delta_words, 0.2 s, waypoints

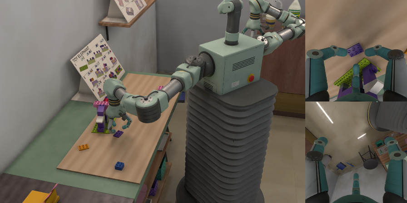R 585 817 2016, 0 100 0, -98 0 -21, 142, tips 0 -82 147, 71 41 147, -71 41 147. L -202 1008 1402, 0 100 0, -46 0 -89, 46, tips 0 31 133, 27 -15 132, -27 -15 133. Base. Camera 1056, -1 52 85, 100 3 0

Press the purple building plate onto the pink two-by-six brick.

R right 0 L left 1 down 17 tipaway 0 open 1t500500500i499500500m500500500
